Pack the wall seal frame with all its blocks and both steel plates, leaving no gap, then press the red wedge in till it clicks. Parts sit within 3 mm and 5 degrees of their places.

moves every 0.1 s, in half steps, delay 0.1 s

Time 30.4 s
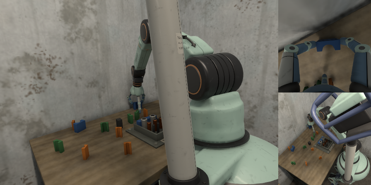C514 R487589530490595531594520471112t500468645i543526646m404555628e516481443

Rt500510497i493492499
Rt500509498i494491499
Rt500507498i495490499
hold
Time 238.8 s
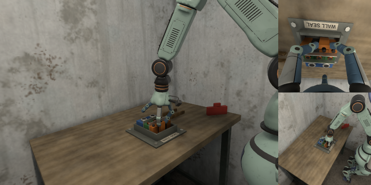C514 R517582429494599508403496477090t500475647i518512648m403556627e561445400

R493510508
R495502506
R497502503
R499504502
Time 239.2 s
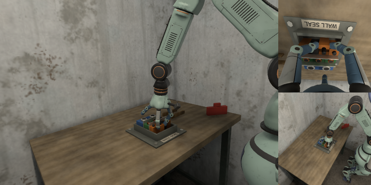C514 R516584430494599508403496478090t500475647i518512648m403556627e558447402

R499506502
hold
hold
Rt500493500i504502500
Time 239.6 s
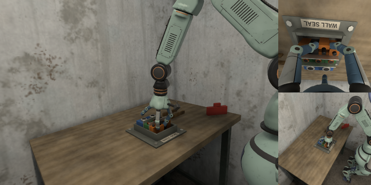C514 R515585430494599508403496478090t500475647i518512648m403556627e558448402

Rt500494499i504502499
hold
Rt500496500i504502500
Rt500499500i505502500
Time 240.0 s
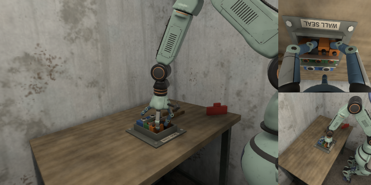C514 R515585430494599508403496478096t500469646i521513647m403556627e557448402

Rt500501500
Rt500502500
hold
hold
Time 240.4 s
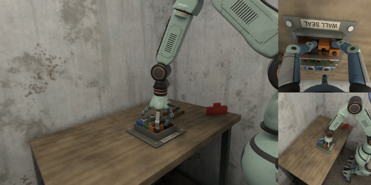C514 R515585430494599508403496478099t500469646i526515647m403556627e557448402

hold
R505500494
R508500485501500498500
R488502474
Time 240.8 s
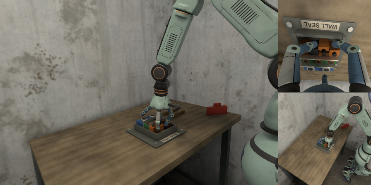C514 R516585429494599508403496478099t500470646i526515647m403556627e558448402

R467504471
R465504491
R477500511
R488498514
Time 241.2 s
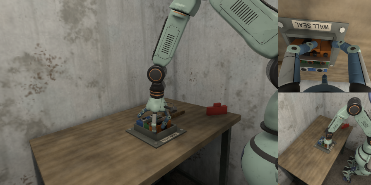C514 R511586426495599509403497477099t500470646i526515647m403556627e555449400

R498498506
R501494498t500502500
R507486498t500504499
R523472510t500505498
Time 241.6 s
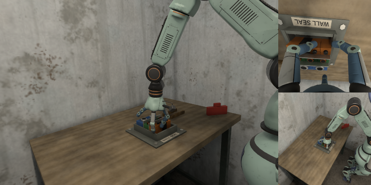C514 R510585427495599509403497478099t500470647i526515647m403556627e555449400

R537462525t500502499
R528474519t500498501
Rt500496501
R500500500t500497501
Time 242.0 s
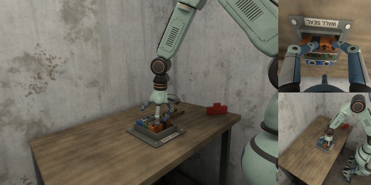C514 R516579430494599509403496477097t500472646i526515647m403556627e561445399

hold
hold
hold
R500498500
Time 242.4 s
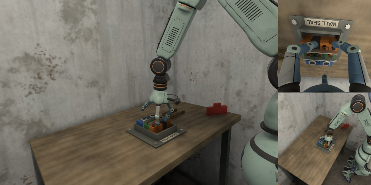C514 R516579430494599509403497477099t500470647i526515647m403556627e561445399

R503490503500504500500
R510482506499514502500
R527476515497538503500
R543478524496564505500
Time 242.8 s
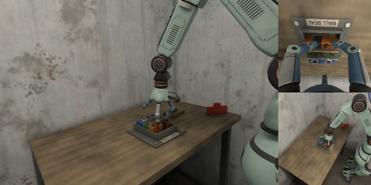C514 R517576431494599509401496486099t500470647i526515647m403556627e563443399

R557488532493586505500
R565496538492600506500
R571500541495604506500
R571500541496606505500
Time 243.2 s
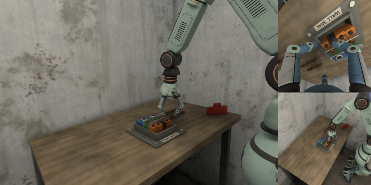C514 R530574439495600507414492551099t500470647i526515647m403556627e570441400

R569500539493604505500
R571500541493604505500
R571500541495604503500
R571500541496606502500
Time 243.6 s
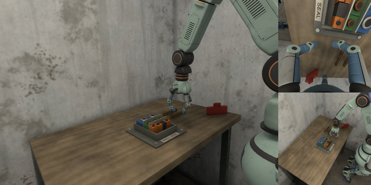C514 R544574447496600505468493594099t500470647i526515647m403556627e576440404

R569500539496606502500
R569500539496606502500
R571500541496606502500
R571500541496604502500
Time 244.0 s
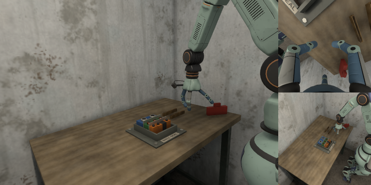C514 R561574457497600504555498583099t500470647i526515647m403556627e581440408

R569500539496604502500
R568500541497606500500
R569500539497604500500
R571500541497606500500
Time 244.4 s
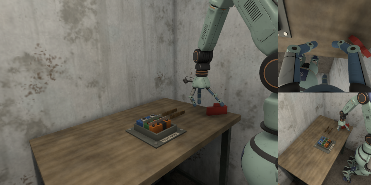C514 R577574466498600502598502518099t500470647i526515647m403556627e587441413

R571500541497606500500
R571500541497606500500
R569500542497606497500
R569500539497606497500
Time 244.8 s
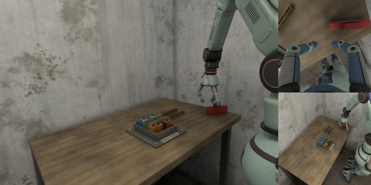C514 R592574475498600501581502442099t500470647i526515647m403556627e593444418

R568500538498602499500
R562500536498594499500
R546500527498570499500
R530500518500544497500
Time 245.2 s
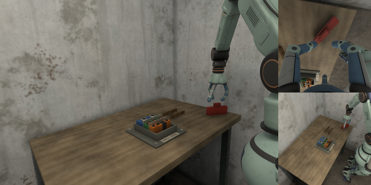C514 R606574483499600500522500402099t500470647i526515647m403556627e599447424

R515500508500522497500
hold
hold
R499500502500500500500
hold
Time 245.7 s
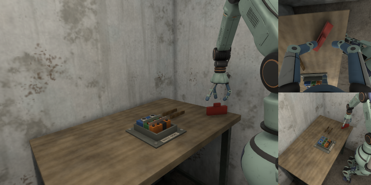C514 R609574485500600500507500400099t500470647i526515647m403556627e601449425

R500500500t500506500i496497500m510494510
Rm521487517
Rm522487517
Rm525485515
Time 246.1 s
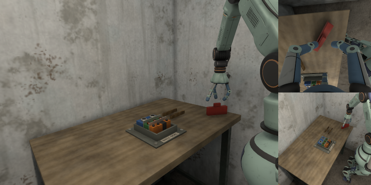C514 R609574485500600500507500400088t500474647i524513647m410552635e601449425

Rm527485511
Ri499500500m527484509
Rm528484505
Rm527485502
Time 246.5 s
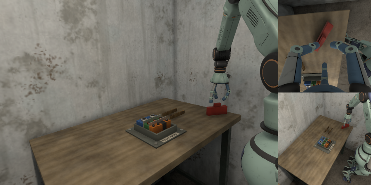C514 R609574485500600500507500400062t500476647i522512647m442534651e601449425

Rm521488499
Rm515491497
Rm510494496
Rm509495496
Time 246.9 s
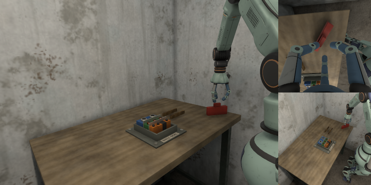C514 R609574485500600500507500400041t500476647i521512647m469518652e601449425

Rm507496496
R499504502
R498510506
R498518509
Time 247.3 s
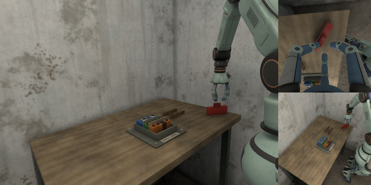C514 R609574485500600500507500400034t500476647i521512647m478513647e601449425

R501526508
R500528506
R500524503
R500514500
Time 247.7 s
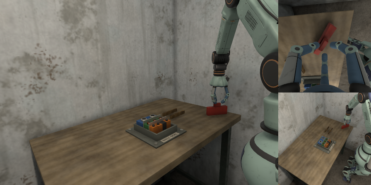C514 R609579487500600500507500400033t500476647i521512647m478512647e601452429

R500506500
R500502500
hold
hold
